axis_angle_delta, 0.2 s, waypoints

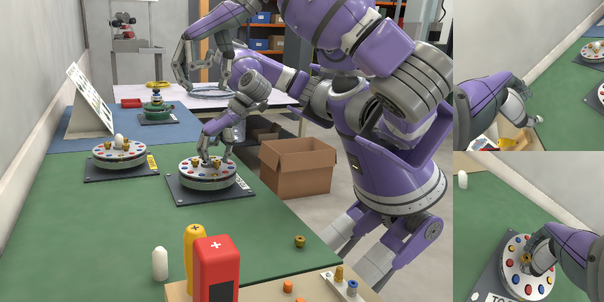R 463 -40 95, -1 -1 -100, 100 -8 0, 28, tips 15 25 124, 24 68 126, 6 69 125, -10 40 66. L 556 203 342, 0 0 -100, -98 19 0, 44, tips 15 -17 124, 24 -77 126, 6 -76 125, -10 -40 66. Base. Camera 702 800 436, -28 -90 -34, -96 29 2

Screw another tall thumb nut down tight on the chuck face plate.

right position: 0.0 0.0 0.0; rotation: 0.02 0.00 1.00 24.7; gripper: 2.8; thumb: 0.0 0.0 0.0; index: 0.0 0.1 0.0; middle: 0.0 0.0 0.0; ring: 0.0 0.0 0.0
left position: 0.0 0.0 0.0; gripper: 4.4; thumb: 0.0 0.0 0.0; middle: 0.0 0.0 0.0; ring: 0.0 0.0 0.0
base: 0.0 0.0 0.0
